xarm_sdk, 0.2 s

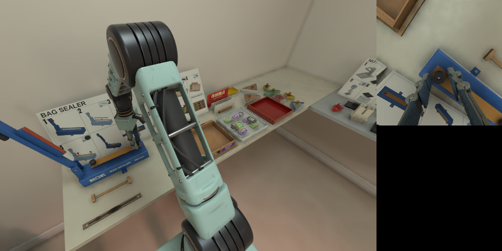R 548 37 106, 1 0 -100, -80 59 -1, 36. Base. Camera -10 90 672, 62 -40 -68, -54 -84 0
arm.set_servo_cartesian([548.4, 37.5, 105.7, -179.6, 0.1, -126.4])
arm.set_gripper_position(224)
base.move(0.0, 0.0, 0.0)

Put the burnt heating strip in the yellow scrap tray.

arm.set_servo_cartesian([545.6, 40.1, 123.6, -179.6, 0.1, -125.6])
arm.set_gripper_position(199)
base.move(-0.1, -0.2, 0.0)
